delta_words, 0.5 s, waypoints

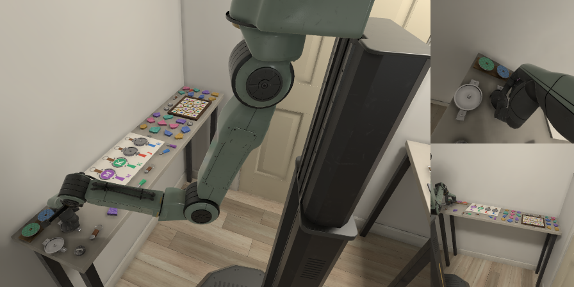R -468 776 560, 0 100 0, -81 0 59, 4, tips 22 39 129, 24 73 131, 8 52 89, -14 49 80. Base. Camera 787, 2 60 80, 100 -3 0

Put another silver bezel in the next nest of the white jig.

R left 1 down 8 tipaway 0 close 2t500502500i500498500m500500500r500500500
